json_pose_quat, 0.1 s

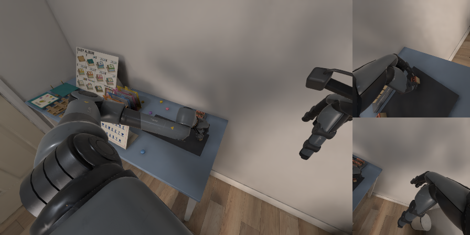R 440 -53 382, 0 0 -100, 100 0 0, 96, tips 17 -13 122, 29 106 123, 6 107 125, -18 107 121. L 528 240 32, -1 0 -100, -98 18 1, 4, tips 17 -33 124, 25 -62 125, 6 -44 75, -13 -40 66. Camera 111 53 621, 53 45 -72, 65 -76 0
{"right": {"position": [0.440, -0.053, 0.382], "rotation": [0.000, -0.707, -0.707, 0.000], "gripper": 0.096, "thumb": [0.017, -0.013, 0.122], "index": [0.029, 0.106, 0.123], "middle": [0.006, 0.107, 0.125], "ring": [-0.018, 0.107, 0.121]}, "left": {"position": [0.528, 0.240, 0.032], "rotation": [0.003, 0.640, -0.768, -0.004], "gripper": 0.004, "thumb": [0.017, -0.033, 0.124], "index": [0.025, -0.062, 0.125], "middle": [0.006, -0.044, 0.075], "ring": [-0.013, -0.040, 0.066]}}

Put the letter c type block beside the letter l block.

{"right": {"position": [0.441, -0.053, 0.382]}, "left": {"position": [0.528, 0.240, 0.034], "gripper": 0.000, "thumb": [0.019, -0.052, 0.117], "index": [0.024, -0.045, 0.118], "middle": [0.006, -0.044, 0.072], "ring": [-0.013, -0.040, 0.063]}}
